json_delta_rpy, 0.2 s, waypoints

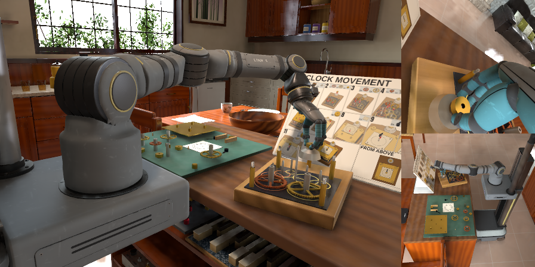R 574 -121 99, 0 0 -100, -44 -90 0, 16, tips 11 22 104, 20 52 105, 4 51 106. Base. Camera -147 -468 323, 66 71 -26, 74 -68 1

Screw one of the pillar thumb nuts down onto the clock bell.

{"arm": {"position": {"x": 1.9, "y": 0.9, "z": 0.6}, "rotation": {"roll": -0.1, "pitch": 0.2, "yaw": 0.3}, "grip": 0.01, "thumb": {"thumb_x": 5.9, "thumb_y": 15.5, "thumb_z": -4.3}, "index": {"index_x": -1.3, "index_y": -8.6, "index_z": -2.6}, "middle": {"middle_x": 0.1, "middle_y": -8.2, "middle_z": -3.6}}}
